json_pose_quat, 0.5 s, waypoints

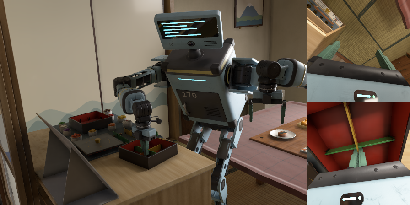R 574 -31 28, 0 0 -100, 14 99 0, 3. L 354 445 188, 0 0 -100, -25 97 0, 110. Base. Camera 1585 785 613, -78 -57 -26, -58 81 -6
{"right": {"position": [0.574, -0.031, 0.028], "rotation": [0.000, 0.070, 0.998, -0.001], "gripper": 0.003}, "left": {"position": [0.354, 0.445, 0.188], "rotation": [0.002, -0.125, 0.992, 0.002], "gripper": 0.110}, "base": [0.000, 0.000, 0.000]}

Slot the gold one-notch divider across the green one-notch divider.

{"right": {"rotation": [-0.005, 0.070, 0.998, 0.000], "gripper": 0.014}, "left": {"position": [0.355, 0.446, 0.188], "rotation": [0.003, -0.118, 0.993, 0.000]}, "base": [0.000, 0.000, -0.001]}
